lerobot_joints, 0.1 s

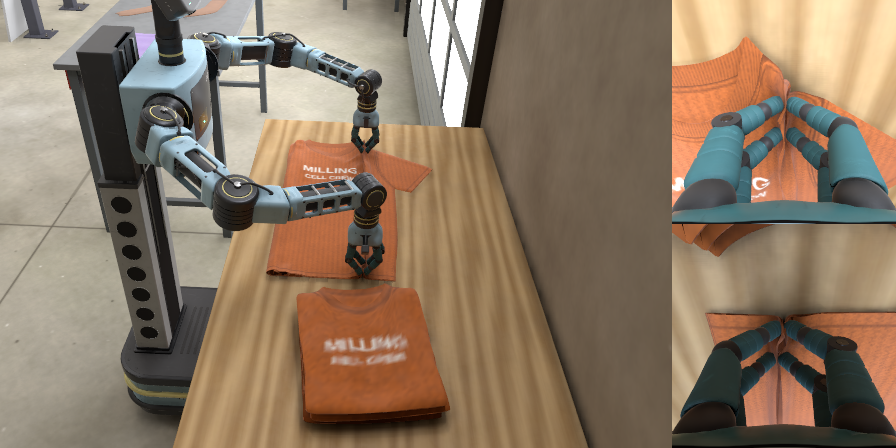R joints 71 46 -78 75 -102 85 28, 554 -300 26, 0 0 -100, -100 0 0, 0, tips 18 -8 131, 19 8 131, -19 1 130, -19 -16 130. L joints 77 46 -86 73 -97 81 27, 559 297 26, 0 0 -100, 100 -1 0, 0, tips 18 9 131, 19 -7 131, -19 -7 131, -19 9 131. Torso joints 654. Base. Camera 501 -1464 1018, -1 80 -60, 100 3 3
{"right_j1.pos": 71.3, "right_j2.pos": 46.4, "right_j3.pos": -78.0, "right_j4.pos": 74.9, "right_j5.pos": -102.0, "right_j6.pos": 84.8, "right_j7.pos": 27.9, "right_grip.pos": 0, "right_thumb_x.pos": 18.4, "right_thumb_y.pos": -8.3, "right_thumb_z.pos": 131.0, "right_index_x.pos": 18.6, "right_index_y.pos": 7.5, "right_index_z.pos": 130.8, "right_middle_x.pos": -18.6, "right_middle_y.pos": 1.1, "right_middle_z.pos": 130.0, "right_ring_x.pos": -18.6, "right_ring_y.pos": -15.9, "right_ring_z.pos": 130.0, "left_j1.pos": 76.8, "left_j2.pos": 45.7, "left_j3.pos": -86.4, "left_j4.pos": 73.2, "left_j5.pos": -97.3, "left_j6.pos": 81.5, "left_j7.pos": 27.5, "left_grip.pos": 0, "left_thumb_x.pos": 18.2, "left_thumb_y.pos": 9.3, "left_thumb_z.pos": 130.6, "left_index_x.pos": 18.6, "left_index_y.pos": -7.1, "left_index_z.pos": 130.9, "left_middle_x.pos": -18.6, "left_middle_y.pos": -7.2, "left_middle_z.pos": 131.5, "left_ring_x.pos": -18.6, "left_ring_y.pos": 9.4, "left_ring_z.pos": 131.3, "t1.pos": 653.9, "forward.pos": 0.0, "left.pos": 0.0, "turn_left.pos": 0.0}

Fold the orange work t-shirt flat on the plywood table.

{"right_j1.pos": 72.5, "right_j2.pos": 49.3, "right_j3.pos": -77.1, "right_j4.pos": 79.6, "right_j5.pos": -101.1, "right_j6.pos": 87.3, "right_j7.pos": 29.5, "right_grip.pos": 0, "right_thumb_x.pos": 18.5, "right_thumb_y.pos": 22.1, "right_thumb_z.pos": 109.4, "right_index_x.pos": 18.6, "right_index_y.pos": -33.6, "right_index_z.pos": 95.3, "right_middle_x.pos": -18.6, "right_middle_y.pos": -35.5, "right_middle_z.pos": 95.2, "right_ring_x.pos": -18.6, "right_ring_y.pos": 24.4, "right_ring_z.pos": 101.3, "left_j1.pos": 78.3, "left_j2.pos": 48.8, "left_j3.pos": -85.7, "left_j4.pos": 78.4, "left_j5.pos": -96.7, "left_j6.pos": 83.8, "left_j7.pos": 29.3, "left_grip.pos": 0, "left_thumb_x.pos": 18.3, "left_thumb_y.pos": -20.6, "left_thumb_z.pos": 110.7, "left_index_x.pos": 18.6, "left_index_y.pos": 34.9, "left_index_z.pos": 95.2, "left_middle_x.pos": -18.6, "left_middle_y.pos": 34.7, "left_middle_z.pos": 94.1, "left_ring_x.pos": -18.6, "left_ring_y.pos": -34.2, "left_ring_z.pos": 95.0, "t1.pos": 654.1, "forward.pos": 0.1, "left.pos": -0.1, "turn_left.pos": 0.0}
